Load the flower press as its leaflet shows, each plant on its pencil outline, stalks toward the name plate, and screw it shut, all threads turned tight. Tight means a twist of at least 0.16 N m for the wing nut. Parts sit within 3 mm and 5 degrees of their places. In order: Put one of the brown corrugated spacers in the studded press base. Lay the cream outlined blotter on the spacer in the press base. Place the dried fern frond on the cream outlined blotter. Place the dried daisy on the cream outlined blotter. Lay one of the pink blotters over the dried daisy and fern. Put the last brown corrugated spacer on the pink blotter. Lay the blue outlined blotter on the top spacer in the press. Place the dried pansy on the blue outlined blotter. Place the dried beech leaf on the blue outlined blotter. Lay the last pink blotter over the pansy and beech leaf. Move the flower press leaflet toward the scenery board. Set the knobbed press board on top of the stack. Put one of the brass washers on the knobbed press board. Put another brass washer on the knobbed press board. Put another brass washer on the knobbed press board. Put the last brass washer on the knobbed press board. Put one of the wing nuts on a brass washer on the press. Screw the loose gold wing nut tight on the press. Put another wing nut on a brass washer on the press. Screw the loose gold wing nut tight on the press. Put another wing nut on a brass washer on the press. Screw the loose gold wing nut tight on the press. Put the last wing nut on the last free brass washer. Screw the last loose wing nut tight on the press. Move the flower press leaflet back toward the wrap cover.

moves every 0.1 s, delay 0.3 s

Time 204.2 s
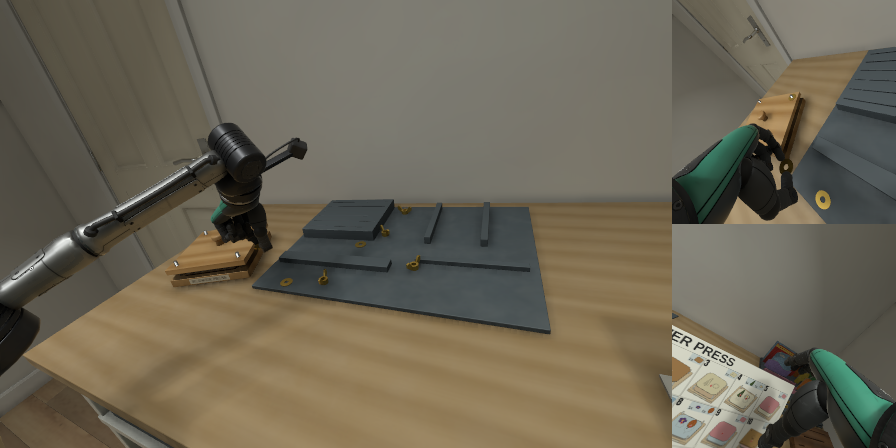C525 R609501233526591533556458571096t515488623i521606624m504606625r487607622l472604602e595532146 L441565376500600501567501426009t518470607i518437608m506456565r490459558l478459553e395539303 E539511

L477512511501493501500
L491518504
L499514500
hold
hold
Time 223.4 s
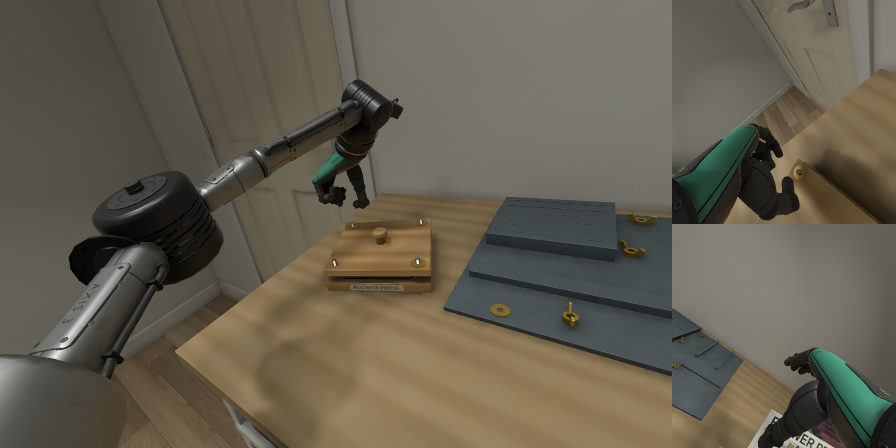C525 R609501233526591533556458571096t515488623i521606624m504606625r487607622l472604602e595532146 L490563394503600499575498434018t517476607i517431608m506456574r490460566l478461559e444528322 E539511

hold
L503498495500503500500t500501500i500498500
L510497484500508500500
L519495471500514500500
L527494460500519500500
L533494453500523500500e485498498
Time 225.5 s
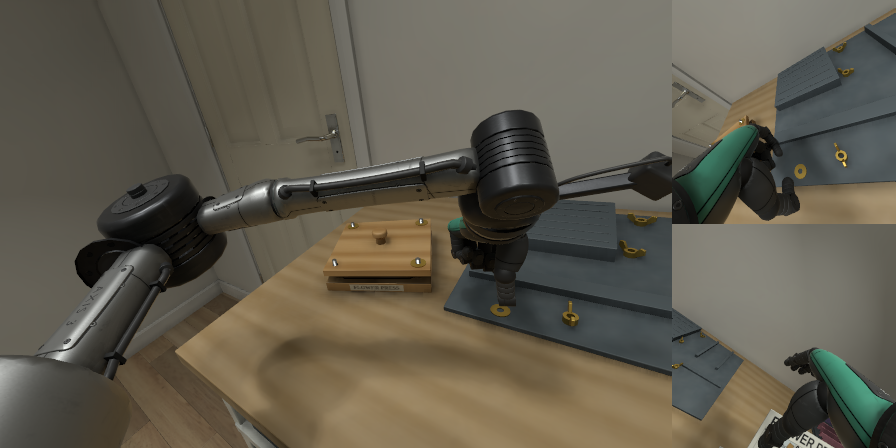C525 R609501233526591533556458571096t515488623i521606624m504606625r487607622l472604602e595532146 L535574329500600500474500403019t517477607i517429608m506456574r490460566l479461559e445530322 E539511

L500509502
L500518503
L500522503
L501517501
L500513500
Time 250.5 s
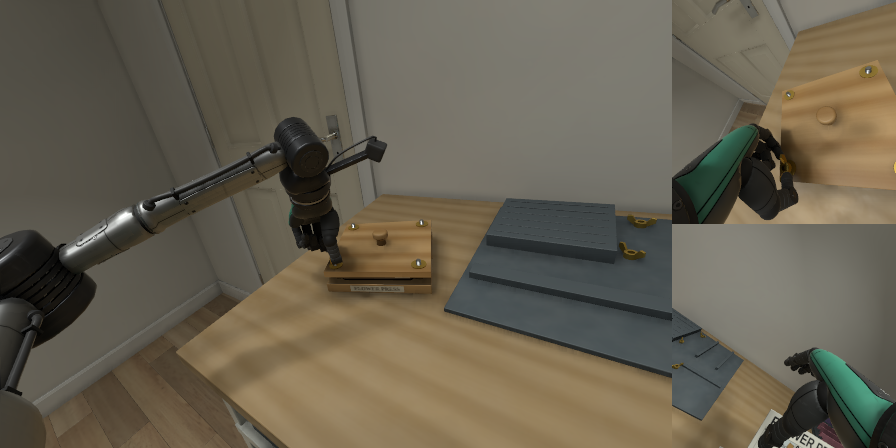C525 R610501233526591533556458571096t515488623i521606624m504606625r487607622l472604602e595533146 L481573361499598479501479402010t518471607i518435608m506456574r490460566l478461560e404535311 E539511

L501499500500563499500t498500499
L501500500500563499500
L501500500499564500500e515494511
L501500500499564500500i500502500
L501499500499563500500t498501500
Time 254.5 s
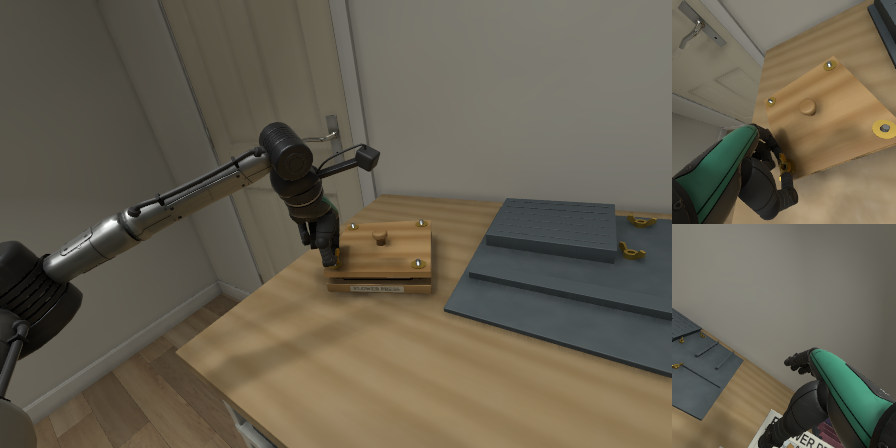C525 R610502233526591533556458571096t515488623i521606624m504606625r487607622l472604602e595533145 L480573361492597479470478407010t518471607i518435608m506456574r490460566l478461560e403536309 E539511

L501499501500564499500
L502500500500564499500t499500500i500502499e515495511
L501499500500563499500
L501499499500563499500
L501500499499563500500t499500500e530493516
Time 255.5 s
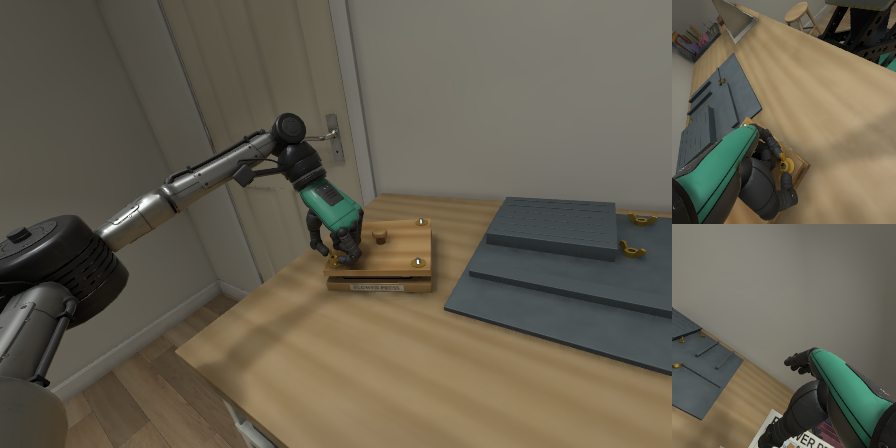C525 R609501233526591533556458571096t515488623i521606624m504606625r487607622l472604602e595532146 L481572362487598516438479576010t518471606i518435608m506456574r490460566l478461560e418533317 E539511

L499488500500437500500i500499500e468499484
L499490500500436500500t501500500
L499494500500436499500
L499496501501437499500
L499498500501437499500
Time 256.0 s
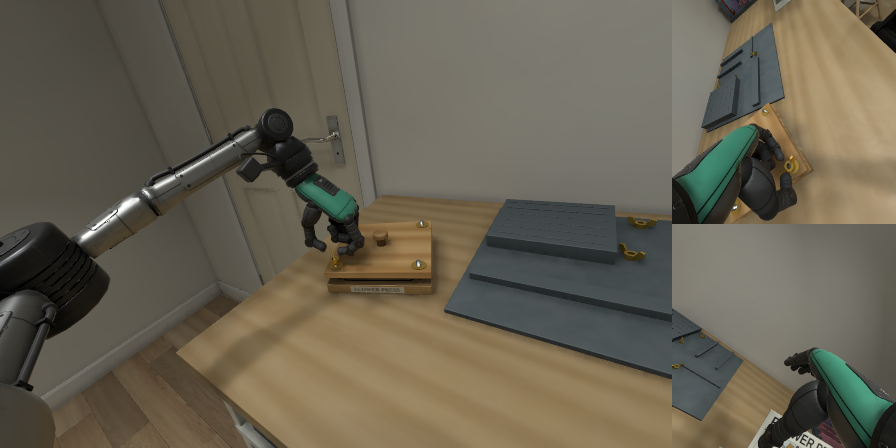C525 R610502233526591533556458571096t515488623i521606624m504606625r487607622l472604602e595533146 L481568362478598501403478509009t517470606i518436608m506456574r490460566l478461560e408533313 E539511

L499499499501437499500
L499500499500437500500
L499500499500437500500e506494505
L500500499500437500500
Re498499498 L500499499500437500500e519487511
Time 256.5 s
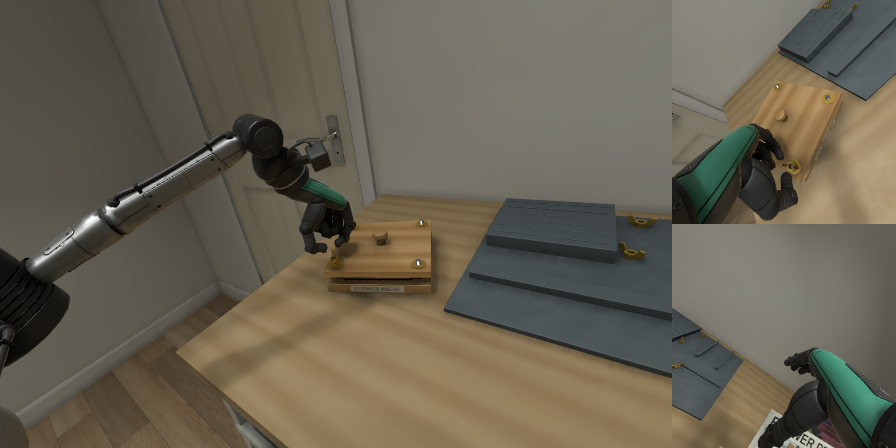C525 R610501233526591533556458571096t515488623i521606624m504606625r487607622l472604602e595533146 L480567361488598482447479418010t518471606i518436608m506456574r490460566l478461560e402535309 E539511

Re502502503 L500502499500437500500
L500502499500437500500e528487513
L500506499499441501500
L500510499499461501500
L499517498499487501500
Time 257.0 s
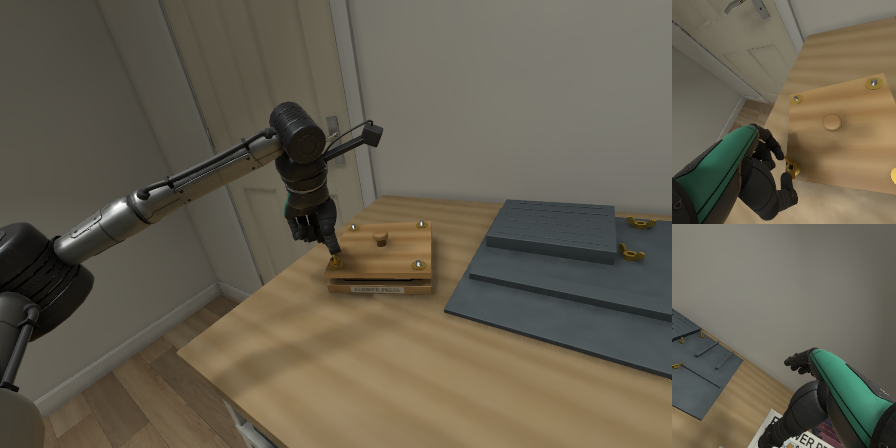C525 R609501233526591533556458571096t515488623i521606624m504606625r487607622l472604602e595532146 L481568361511598482547479414010t518471606i518436608m506456574r490460566l478461560e411530314 E539511

L499513499499521501500
L500505501500546501500
L500500502500560500500
L500499501500563500500e472510485
L500499501500564500500
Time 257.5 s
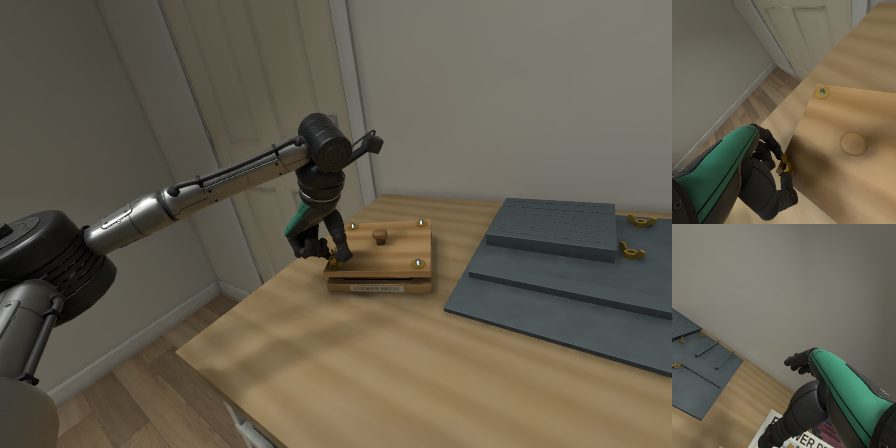C525 R610501233526591533556458571096t515488623i521606624m504606625r487607622l472604602e595532145 L481573361510598482551479417010t518471606i518435608m506456574r490460566l478461560e411532314 E539511

L500499501500564500500
L500500500500563500500t499499500
L501499500500563499500
L501499500500563499500e501499502
L501500500500564499500
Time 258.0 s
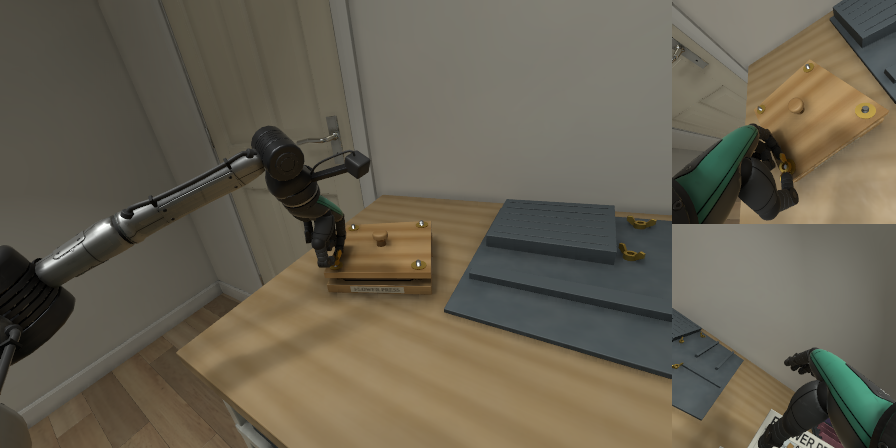C525 R610502233526591533556458571096t515488623i521606624m504606625r487607622l472604602e595533145 L480573361488598482451478416010t518471606i518435608m506456574r490460566l478461560e402536309 E539511

L501499500500564499500t499500500
L501500500499564500500t498500500e521494514
L501500500499563500500i500501500
L501499499499563500500
L501499499499563500500i500502500e533494515
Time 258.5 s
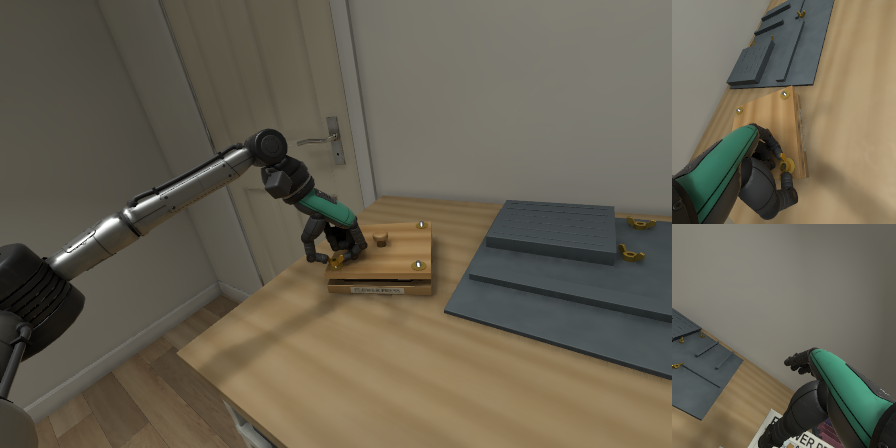C525 R610502233526591533556458571096t515488623i521606624m504606625r487607622l472604602e595533145 L481573362478598501403478505010t518470607i518435608m506456574r490460566l478461560e407535312 E539511

L501499499499560500500i500502499
L501499499499539500500
L500500499499517500500
hold
hold
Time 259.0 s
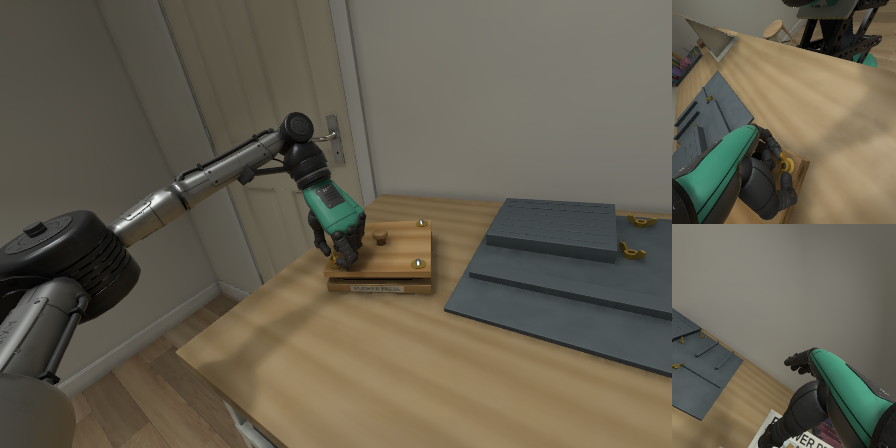C525 R610501233526591533556458571096t515488623i521606624m504606625r487607622l472604602e595533146 L481573362489598518449479583010t517471607i518436608m506456574r490460566l478461560e421533318 E539511

Lt500500499
L500497500500487501500
L500493500500465501500i500501500
L500489501501447500500i500499500e473499489
L499488501501441499500e468499485
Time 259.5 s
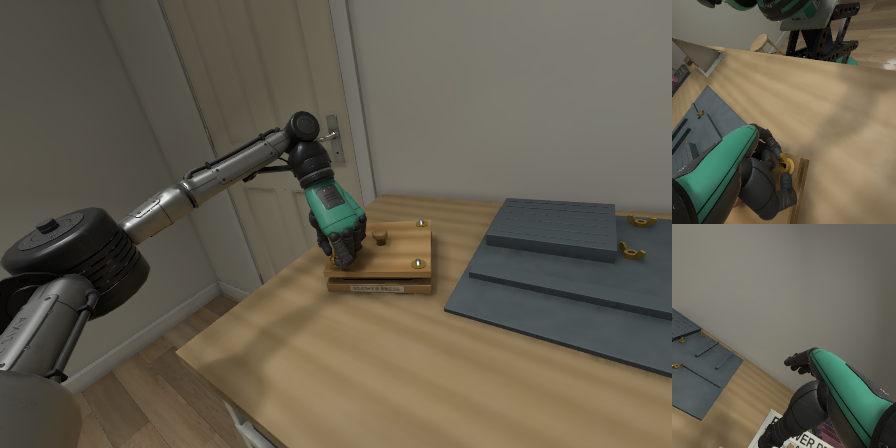C525 R610501233526591533556458571096t515488623i521606624m504606625r487607622l472604602e595533145 L481573362488598517447479582010t517471606i518436607m506456574r490460566l478461560e421533318 E539511

L499489500500440499500i500499500e470501484
L499492500500439499500e473504485
L499495500500439499500e476505486
L499497500501439499500e481505488
L499499500500440499500
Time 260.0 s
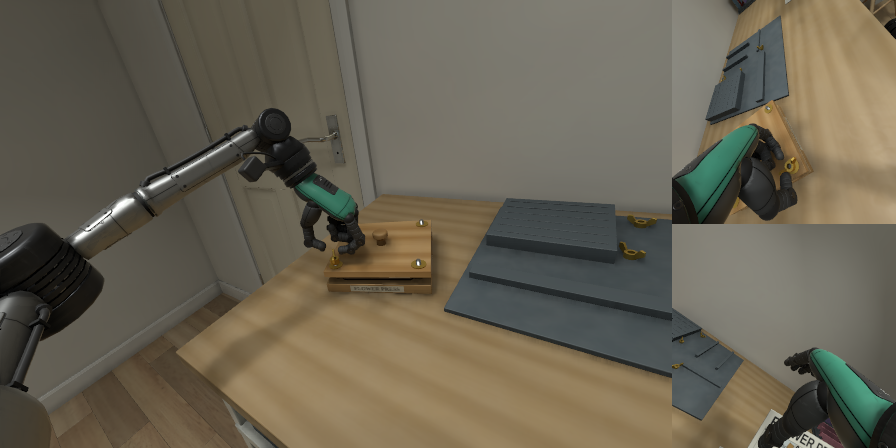C525 R610502233526591533556458571096t515488623i521606624m504606625r487607622l472604602e595533145 L481568362478598500403478503010t517471606i518435608m506456574r490460566l478461560e407533312 E539511

L499499500500440499500
L499500499500439499500
L499500499500439500500
L500500499500439500500e514490508
Re501501501 L500499499500439500500
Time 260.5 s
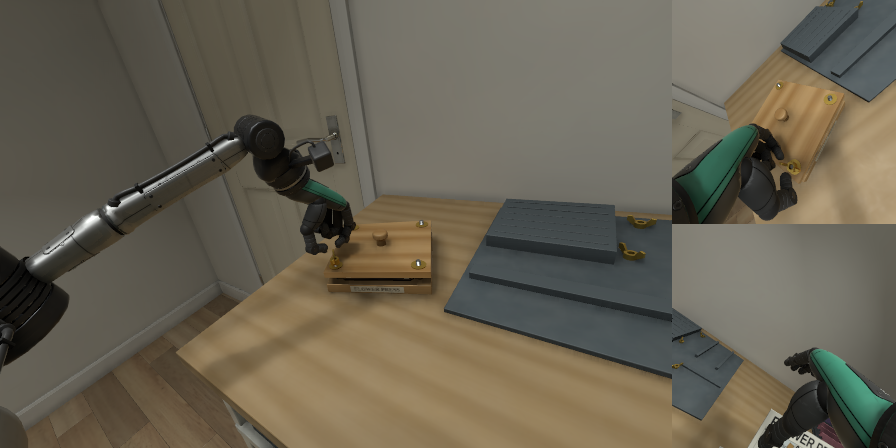C525 R610502233526591533556458571096t515488623i521606624m504606625r487607622l472604602e595533145 L480568362489598482449479417010t517471606i518435608m506456574r490460566l478461560e402535309 E539511

L500500498500439501500e525486512
L500505498499439501500
L501507499499452501500
L500516499499474501500
L499516500499504501500
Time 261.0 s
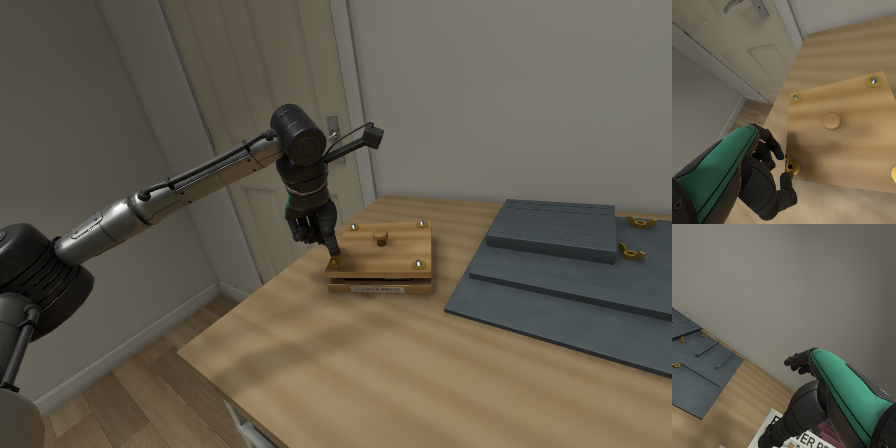C525 R610502233526591533556458571096t515488623i521606624m504606625r487607622l472604602e595533145 L481568361510598482546480414010t517471606i518435608m506456574r490460566l478461560e411531314 E539511

L499509500500534500500e482505492
Re502502503 L499502500500553500500
L500498500500560500500
L500500501500561501500t500500501i500501500e478511488
L501498501500562500500
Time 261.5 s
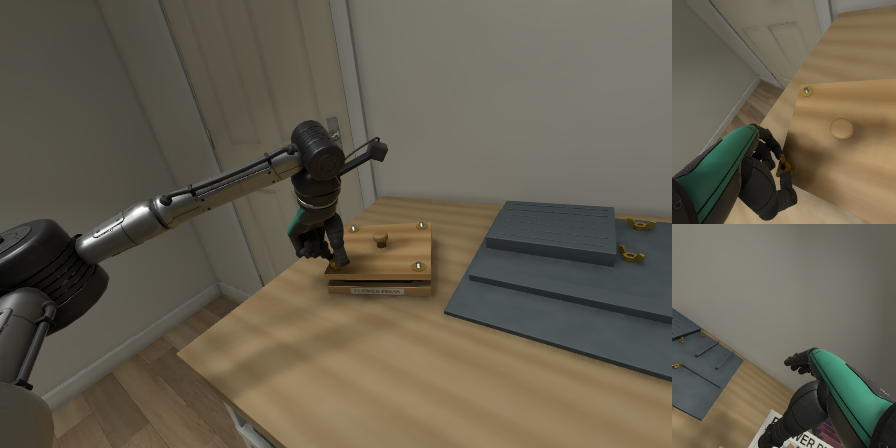C525 R610502233526591533556458571096t515488623i521606624m504606625r487607622l472604602e595533145 L481574361507598480532479408010t517471606i518435608m506456574r490460566l478461560e408533313 E539511

L500499500500561499500
L501499500500561499500
L501499501500561499500
Re499500500 L501500500500561500500i500502499e507496505
L501499500500561499500
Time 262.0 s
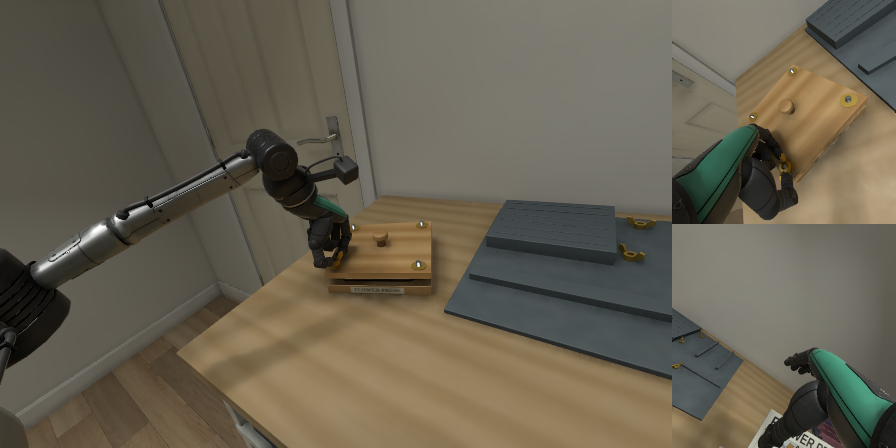C525 R610502233526591533556458571096t515488623i521606624m504606625r487607622l472604602e595533146 L481573362485598484436478426011t518471607i517434608m506456574r490460566l478461560e401537309 E539511

L501499499500561499500t499499499
L501500499499561500500
L501500499500561500500e529493517
L501500499500561500500
L501499499500561500500
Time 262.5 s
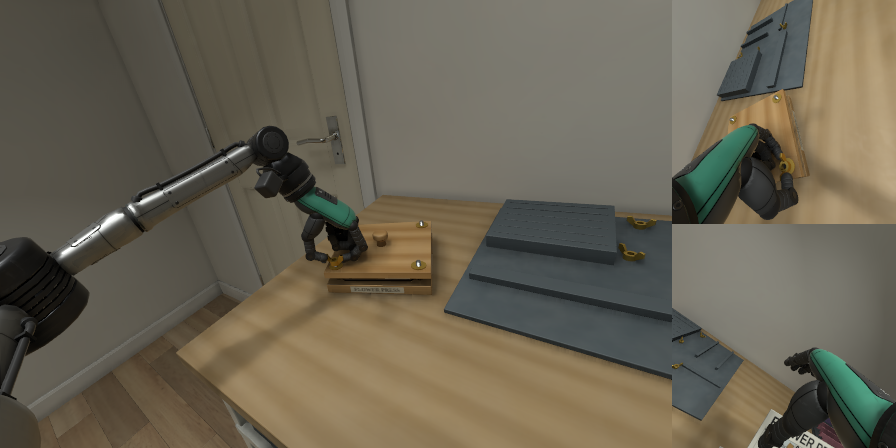C525 R610502233526591533556458571096t515488623i521606624m504606625r487607622l472604602e595533145 L481573362479598504404478518010t518471607i517435608m506456574r490460566l478461560e408535313 E539511

L501497499499536500500
L500493500500490500500
L499490501500453501500e476497489
L498488501500439500500i500499500
L499489501500437500500
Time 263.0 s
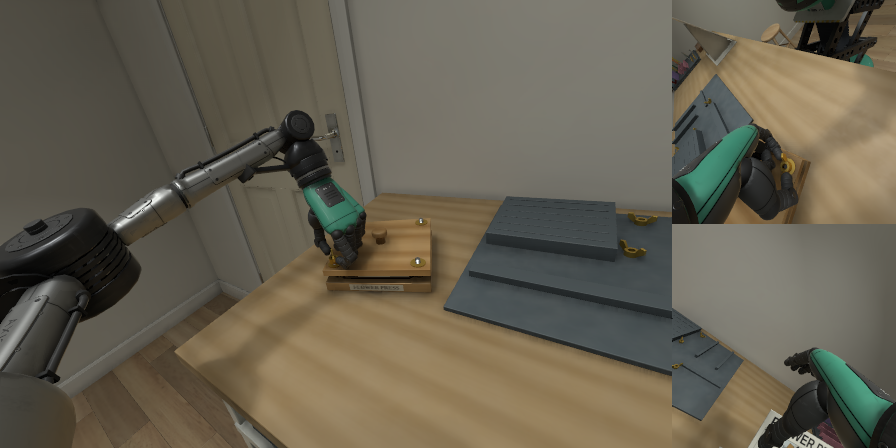C525 R609501233526591533556458571096t515488623i521606624m504606625r487607622l472604602e595532146 L481571362486598515435479573010t518471606i518436607m506456574r490460566l478461560e418532317 E539511

L499492501501436499500
L499495501501436499500t500501500
L499497500500437499500
L499498499500437499500
L499499499500437500500e496498496
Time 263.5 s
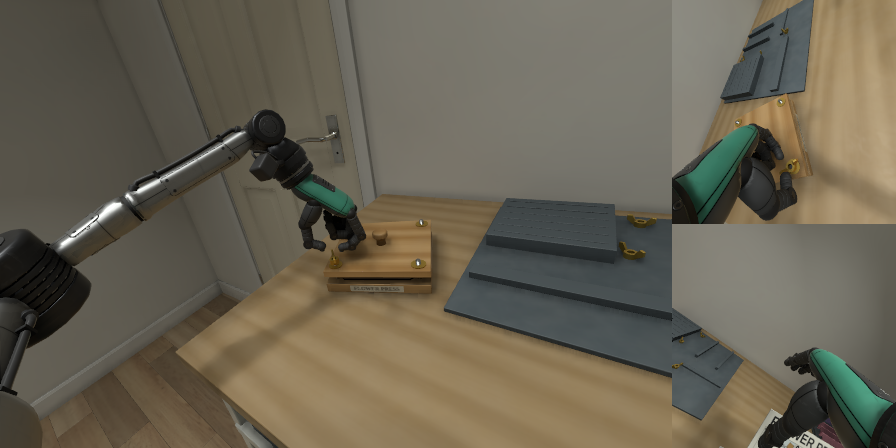C525 R610501233526591533556458571096t515488623i521606624m504606625r487607622l472604602e595533146 L480568362479598495405478477009t517470606i518435608m506456574r490460566l478461560e404534310 E539511

L499500499500437500500
L500500499500437500500
Re499500500 L500501499500437500500e516490509
L500500499500437500500
L500501499500437501500
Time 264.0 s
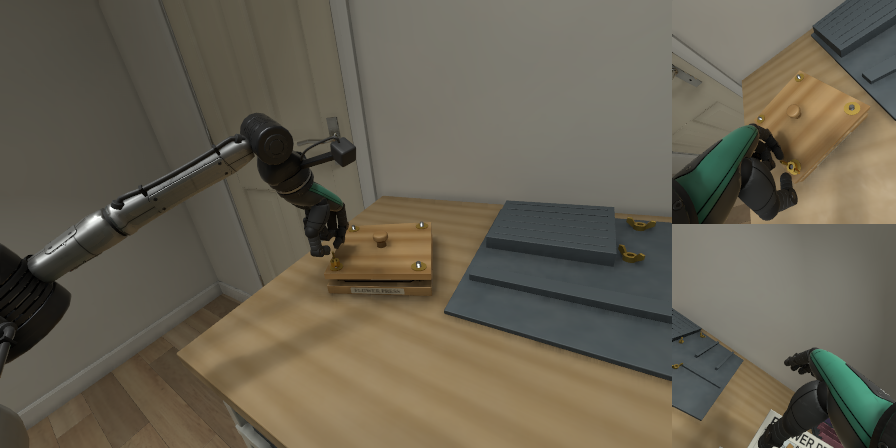C525 R610502233526591533556458571096t515488623i521606624m504606625r487607622l472604602e595533145 L481568362495598479475479406010t517471606i518435608m506456574r490460566l478461560e403534310 E539511

L499503498499436501500e531488514
L500508498499449501500
L500515499500473501500
L500517499499492501500
hold
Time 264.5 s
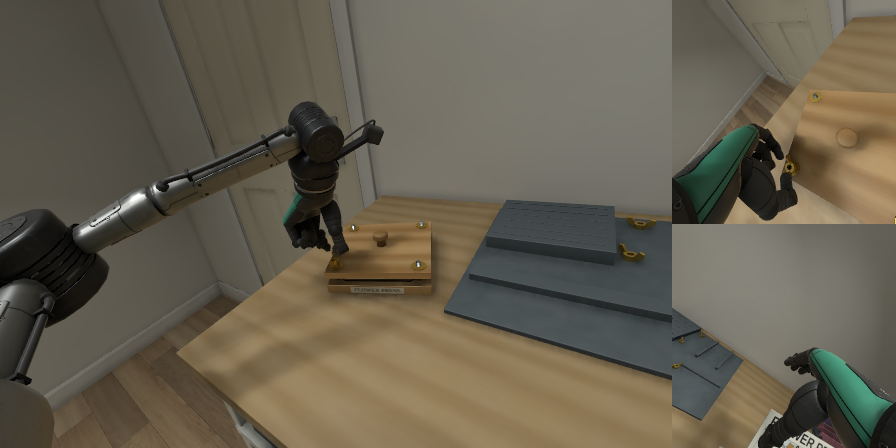C525 R610502233526591533556458571096t515488623i521606624m504606625r487607622l472604602e595533145 L481569361515598486569479431010t517471606i518435608m506456574r490460566l478461560e415529315 E539511

hold
L500500500
L500500500
hold
hold
L500499500500524500500
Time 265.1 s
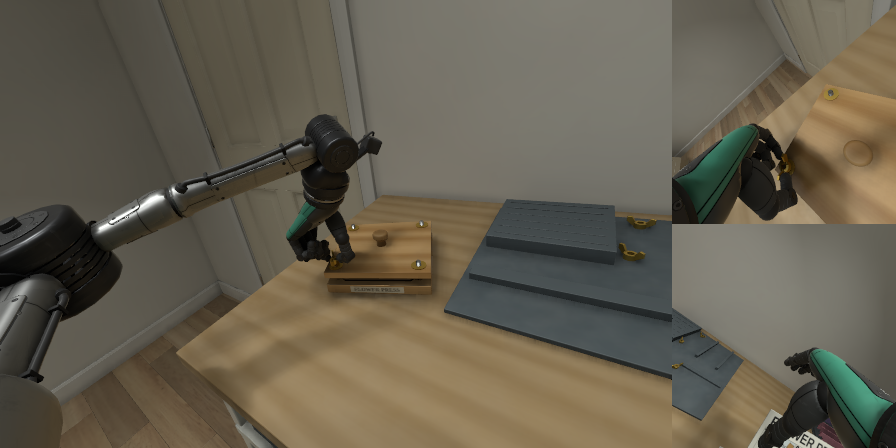C525 R610502233526591533556458571096t515488623i521606624m504606625r487607622l472604602e595533145 L481573361515598486574479436010t517471606i518435608m506456574r490460566l478461560e416530316 E539511

L500499501500548500500e476507488
Re501501502 L499499501500562500500
L499499501501563500500i500501500e472511484
L500500501501563500500
L501499501500563500500
L500500500500563500500
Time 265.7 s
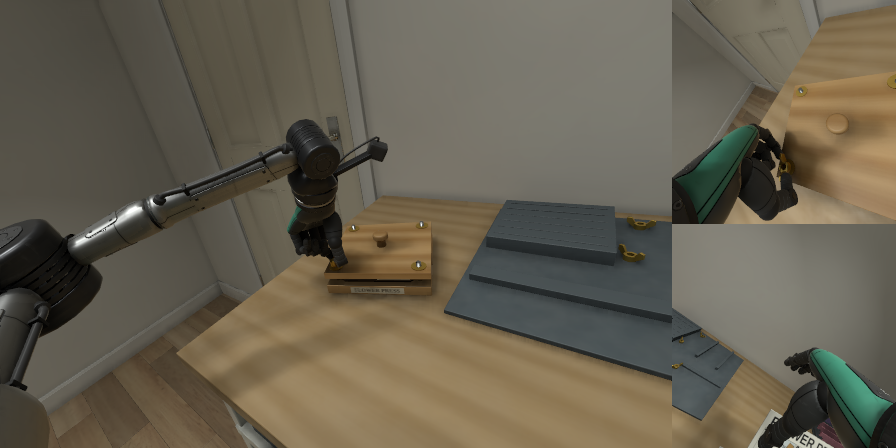C525 R610502233526591533556458571096t515488623i521606624m504606625r487607622l472604602e595533146 L481573361504598479522479405011t518471606i517434608m506456574r490460566l478461560e406533312 E539511

L501500501500563499500t500499501i500502500
L501500500500563499500
Re499500500 L501499500500563499500e509495506
L501500499499563500500
L501499499499563500500t499499499
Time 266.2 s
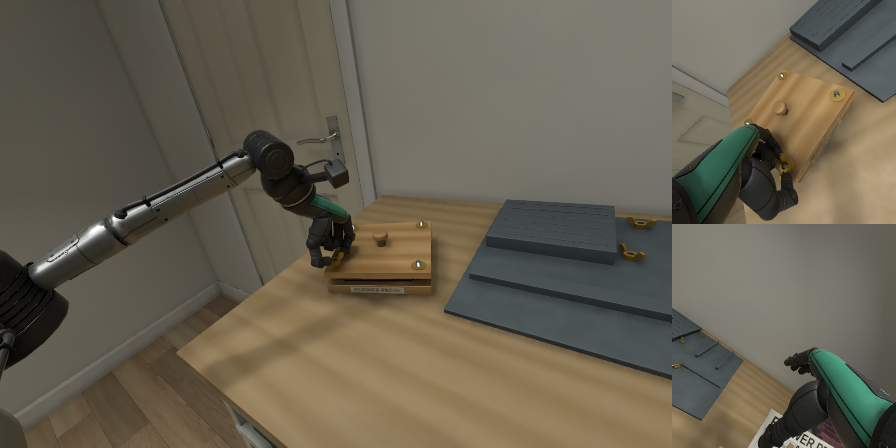C525 R610502233526591533556458571096t515488623i521606624m504606625r487607622l472604602e595533145 L481574362483598486426478436011t518471607i517435608m506456574r490460566l478461560e401537309 E539511

L501501499499563500500i500502499
L501500499500564500500e530493516
L501500499500564500500
L501499499500556500500i500501499
L500495500500515500500
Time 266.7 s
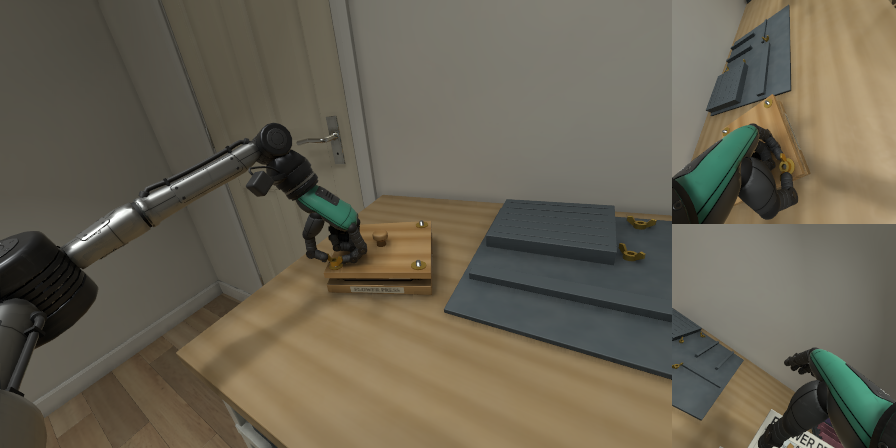C525 R610502233526591533556458571096t515488623i521606624m504606625r487607622l472604602e595533145 L481573362480598507409479535010t518470607i517435608m506456574r490460566l478461560e412533315 E539511

L499491500500470500500e484497493
L498488501500443500500
L499489500500437500500i500499501
L499491501500436500500t500501500
L499493501501436499500
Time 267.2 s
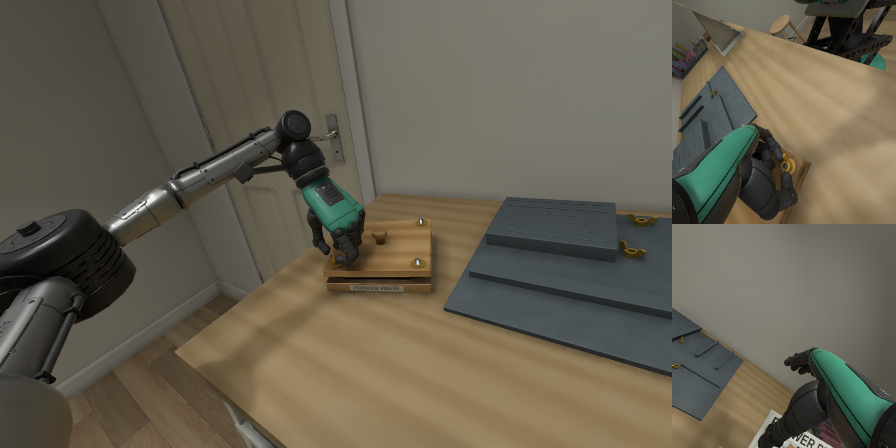C525 R609501233526591533556458571096t515488623i521606624m504606625r487607622l472604602e595532145 L481571362483598512422479558009t517470606i518436607m506456574r490460566l478461560e413531315 E539511

L499496501501437499500
L499498499501437499500
L499499499500437499500e493500494
L499499499500437499500
L499499499500437500500
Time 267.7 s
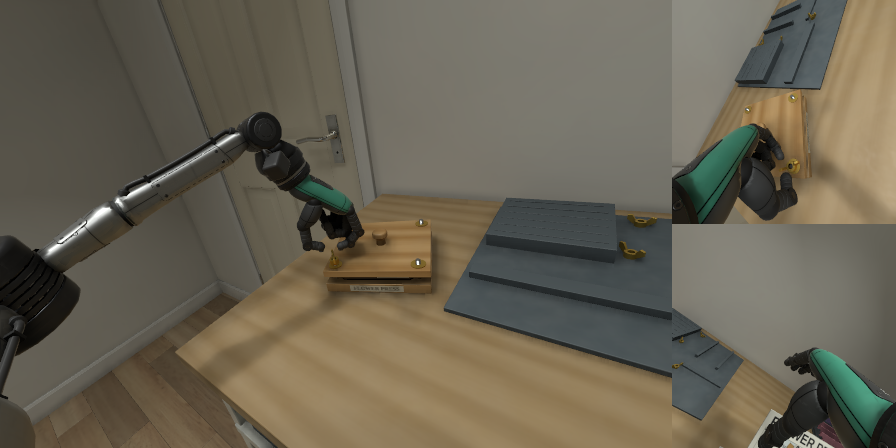C525 R610501233526591533556458571096t515488623i521606624m504606625r487607622l472604602e595532145 L480568362480598491412478458010t517471606i518435608m506456574r490460566l478461560e402535309 E539511

Re499500500 L499501499500437500500e513490508
Re503502503 L500501499500437500500
L500500499500437500500
L500502499499437501500e531486515
L501504499499441501500
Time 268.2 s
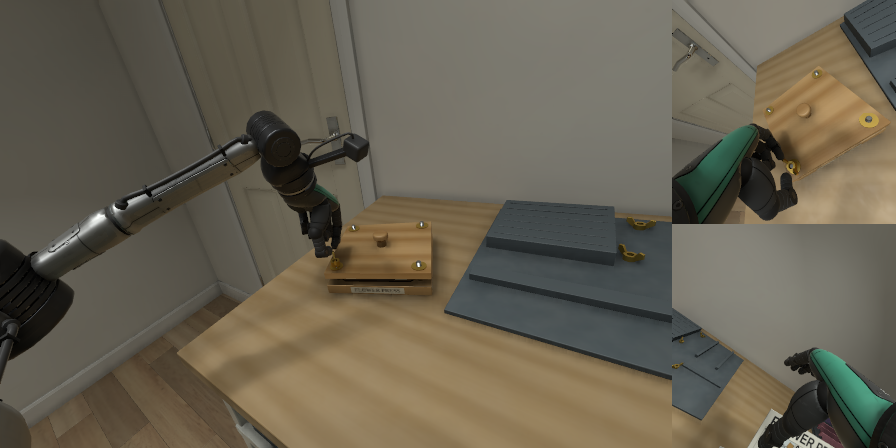C525 R610502233526591533556458571096t515488623i521606624m504606625r487607622l472604602e595533145 L481568361499598479496479402010t517471606i518435608m506456574r490460566l478461560e405532311 E539511

L500512498500460501500
L500517499500487501500
L499514500499521501500
L499505501499547500500e477507488
L499500501500560500500
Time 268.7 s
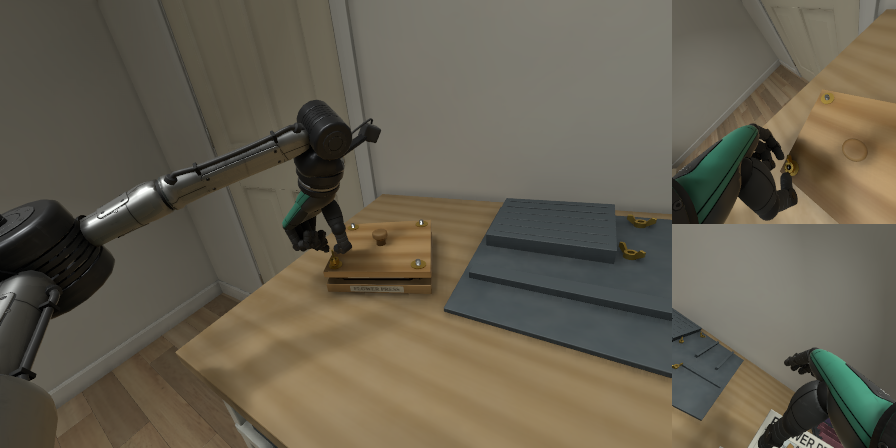C525 R610502233526591533556458571096t515488623i521606624m504606625r487607622l472604602e595533146 L481571361515598487573480435010t517471606i518435608m506456574r490460566l478461560e415529316 E539511

L500499500500563500500
L501499500500564500500t500499500i500501499
L501499501500564500500
L500499501500563500500
L501499500500563499500t499499500
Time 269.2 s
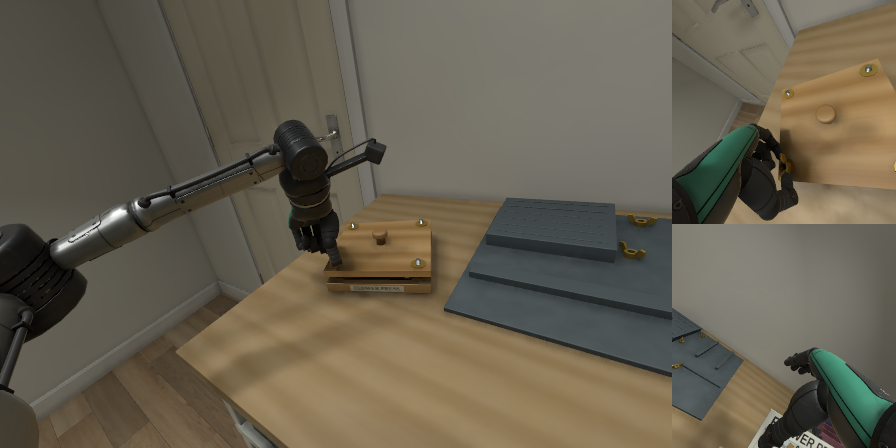C525 R609501233526591533556458571096t515488623i521606624m504606625r487607622l472604602e595533146 L481573361499598479502479402011t518471606i518435608m506456574r490460566l478461560e404533310 E539511

L501499500500564499500e501499501
L501499500500564499500
L501499500500563499500
L501500499500563499500i500502499e521494514
L502500499499563500500
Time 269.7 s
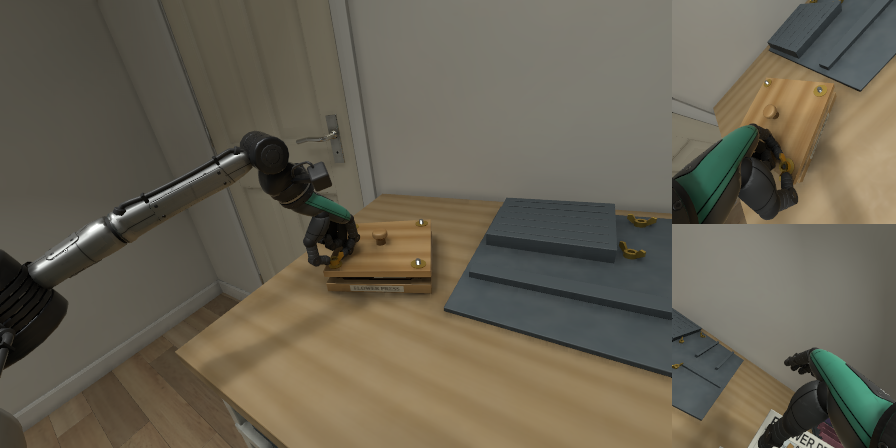C525 R610502233526591533556458571096t515488623i521606624m504606625r487607622l472604602e595533145 L480574362480597490414478454010t518471607i517435608m506456574r490460566l478461560e402535309 E539511

L501499499500563500500
L501500499500564500500t499500499e535492517
L501499499500560500500i500501500
L500499499500539500500
L500500499500516500500
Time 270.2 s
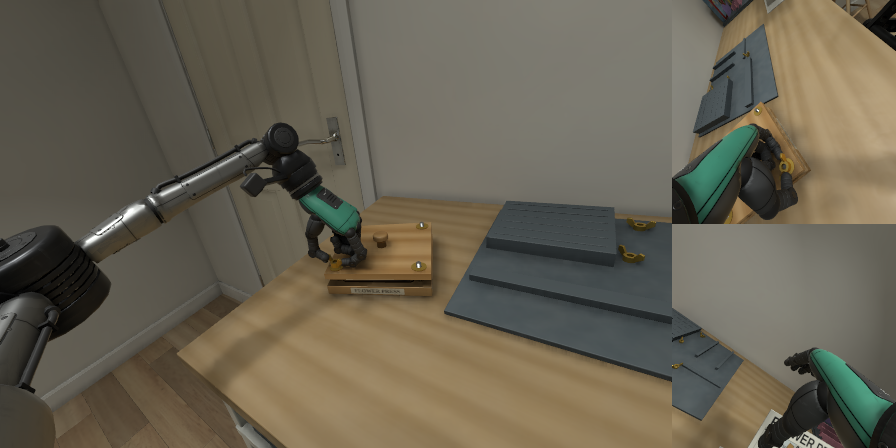C525 R610502233526591533556458571096t515488623i521606624m504606625r487607622l472604602e595533145 L481574362482598512419479554010t517471607i518435607m506456574r490460566l478461560e416533317 E539511

L500499500500503501500
L500499500
hold
hold
L500495500500477500500
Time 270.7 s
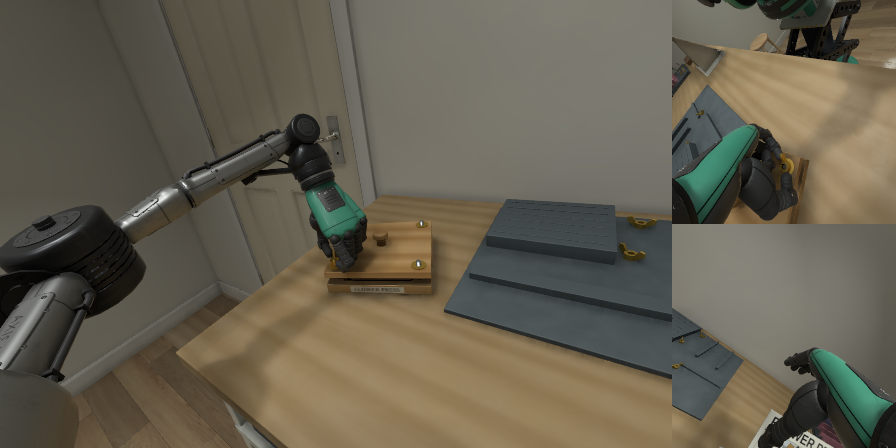C525 R610502233526591533556458571096t515488623i521606624m504606625r487607622l472604602e595533146 L482573362489598518451479585010t517471606i518436608m506456574r490460566l478461560e421532319 E539511

L500491501500453500500
L499488501500440499500i500499500e468501487
L499488500501439499500t501500500e469501485
L499490500500439499500e471503484
L499493500500439499500e476505485
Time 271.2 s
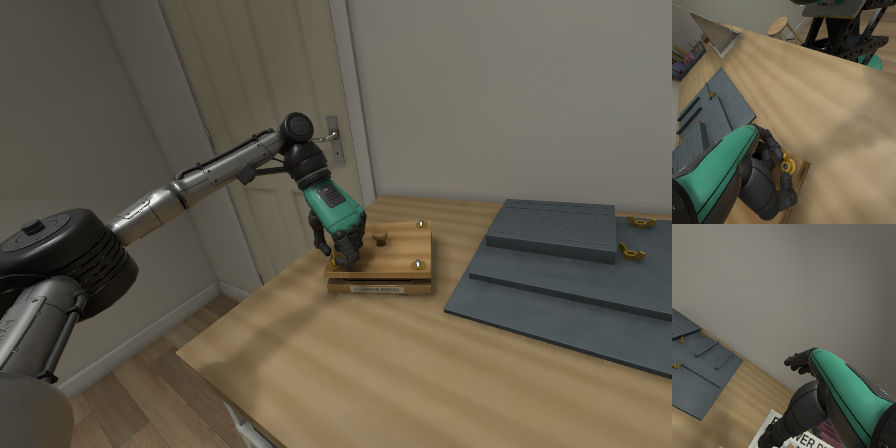C525 R610502233526591533556458571096t515488623i521606624m504606625r487607622l472604602e595533146 L481571362482598512422479559009t517471606i518436608m506456574r490460566l478461560e414532316 E539511

L499497501500439499500e480505487
L499499500500439500500
L499499500500439500500
L499499499501439500500
L499499499501439500500
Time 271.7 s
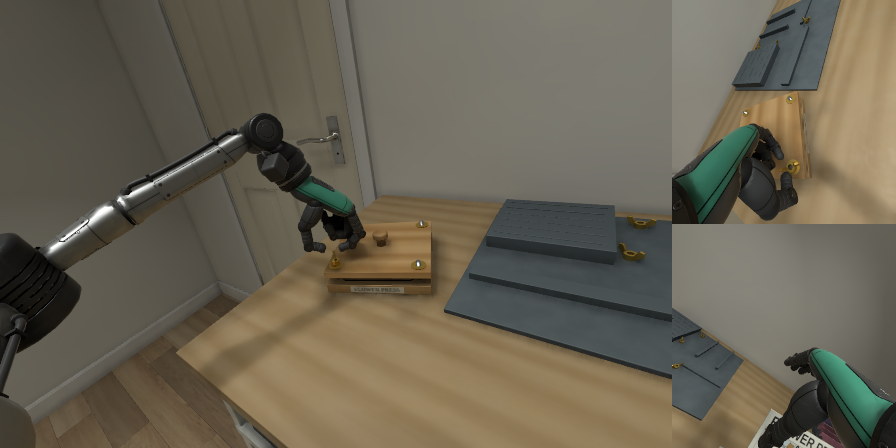C525 R610502233526591533556458571096t515488623i521606624m504606625r487607622l472604602e595533146 L481568362480598491410478462010t518471606i518435608m506456574r490460566l478461560e403534309 E539511

L499500499500439500500e510491504
L499500499500439500500
L500500499500439500500
L500502498500439500500e527485513
L500505498499442501500
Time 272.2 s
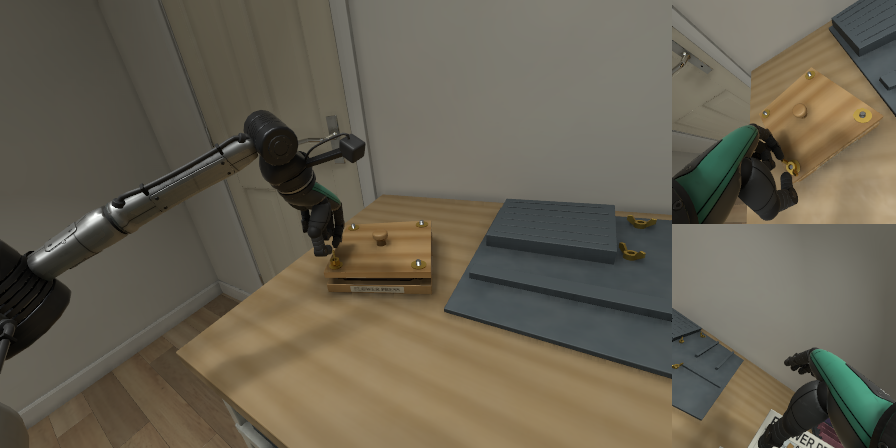C525 R610502233526591533556458571096t515488623i521606624m504606625r487607622l472604602e595533146 L481568361497598479488479403010t518471606i518435608m506456574r490460566l478461560e405532310 E539511

L500511499499462501500
L500517499499488501500
L499514500500520501500
L499506501500545500500
L500500501500558500500
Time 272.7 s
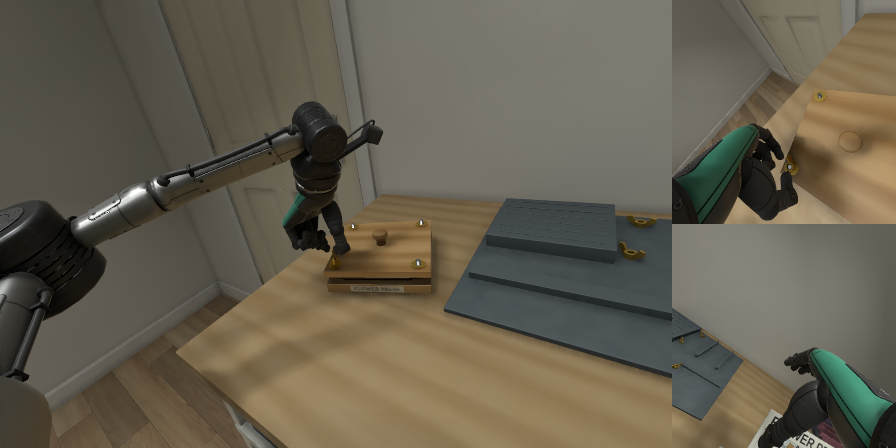C525 R610502233526591533556458571096t515488623i521606624m504606625r487607622l472604602e595533146 L481571361514598485565479427010t518471606i518435608m506456574r490460566l478461560e413528315 E539511

L500499501500561500500i500501500
L501499501500561501500e481509487
L501500500500561500500t499500501
L501499500500561500500
L501500500500561499500
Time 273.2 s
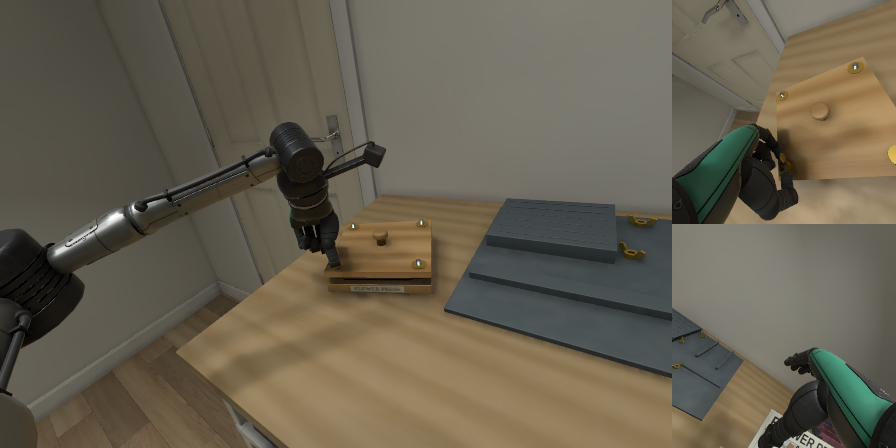C525 R610501233526591533556458571096t515488623i521606624m504606625r487607622l472604602e595533146 L481573361498598479493479403010t518471606i517435608m506456574r490460566l478461560e403534310 E539511

L501500500500561500500i500502500
Re499500500 L501500500500561500500e510495507
L501500499500561500500
L501499499500561499500t499499499i500501499
L501500499499561500500
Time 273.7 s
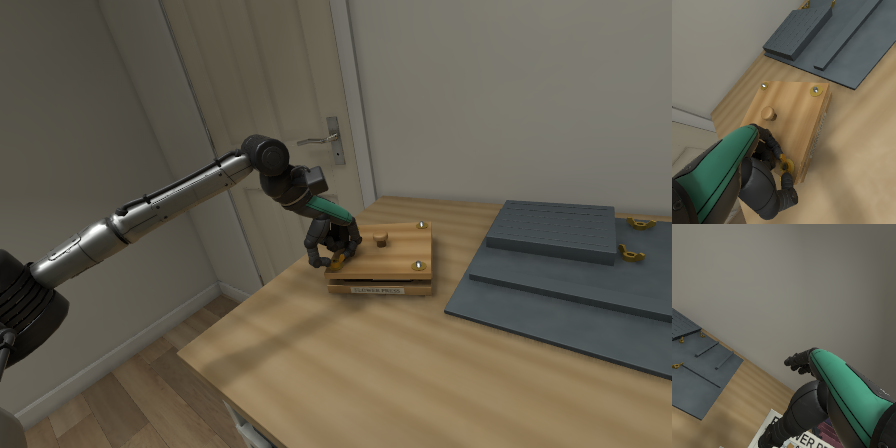C525 R610502233526591533556458571096t515488623i521606624m504606625r487607622l472604602e595533145 L481574362480598491412478458010t518471607i517435608m506456574r490460566l478461560e403535310 E539511

L501500499500562500500e531491517
L501500499500562500500
L500498499500554500500
L500495500500514501500
L500491501500470501500e486498494
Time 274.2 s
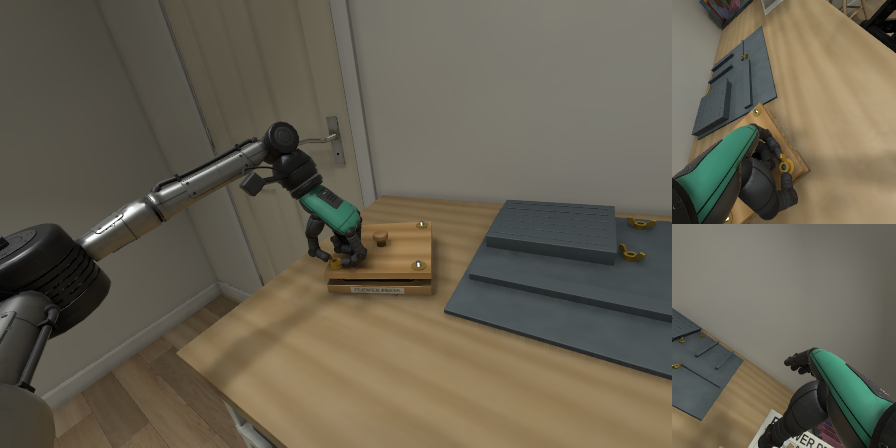C525 R610502233526591533556458571096t515488623i521606624m504606625r487607622l472604602e595533146 L481574362483598512420479556010t517471606i518435608m506456574r490460566l478461560e416532316 E539511

L499488501500443500500e472500487
L499488500500437500500e469503484
L498491500500436500500i500500501e471506484
L499493501500436500500t501500500e475506485
L499496501501437499500e479505486
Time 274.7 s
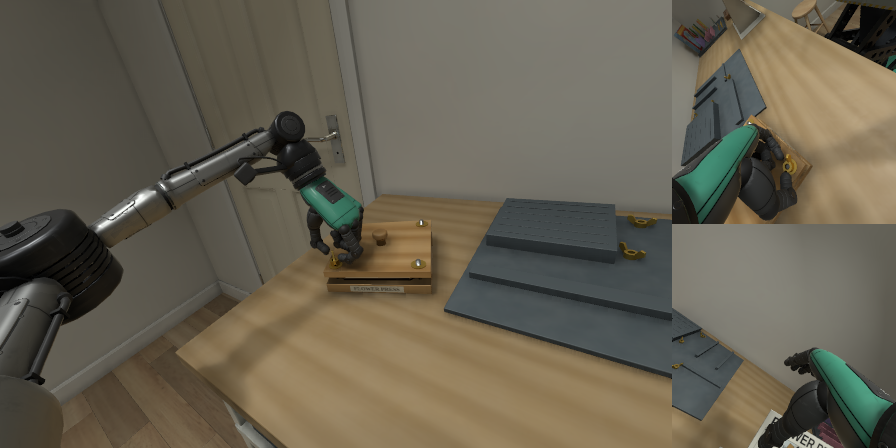C525 R610502233526591533556458571096t515488623i521606624m504606625r487607622l472604602e595533145 L481570362481598508411479541009t517470606i518436607m506456574r490460566l478461560e411532314 E539511

L499498500501437499500
L498499499501437499500i500500499
L498500499500437500500
L499500499500437500500
L500500499500437500500e514489507
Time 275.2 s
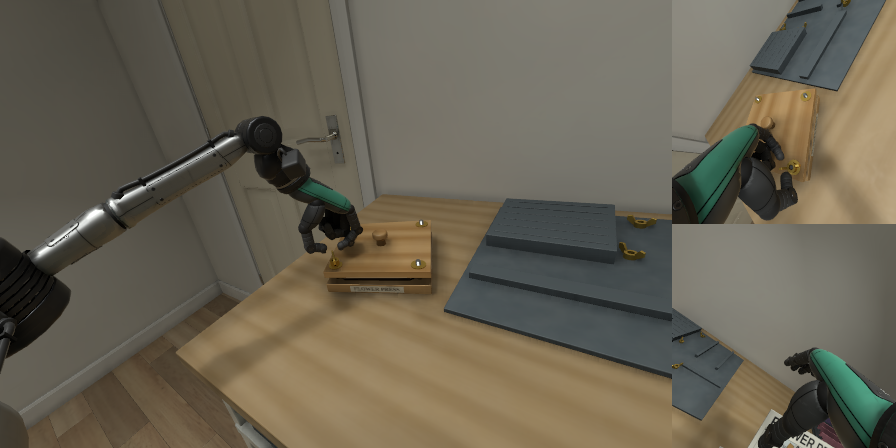C525 R610502233526591533556458571096t515488623i521606624m504606625r487607622l472604602e595533146 L481568362483598487423479440009t518470606i518436608m506456574r490460566l478461560e401534308 E539511

L500500499500437500500
L500500499500437500500
L500502498499436501500e530484514
L500505498499440501500
L500511499500461501500
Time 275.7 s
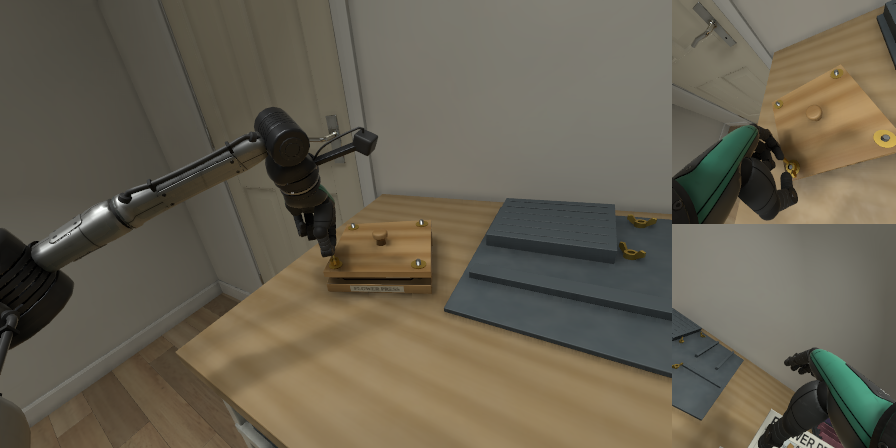C525 R610501233526591533556458571096t515488623i521606624m504606625r487607622l472604602e595533146 L481568361504598480517479404009t518470606i518435607m506456574r490460566l478461560e408530312 E539511

L500517499500487501500
L499513500499515501500
L499505501500534501500
L500500501503545502500
L500499500507547503500e474509486
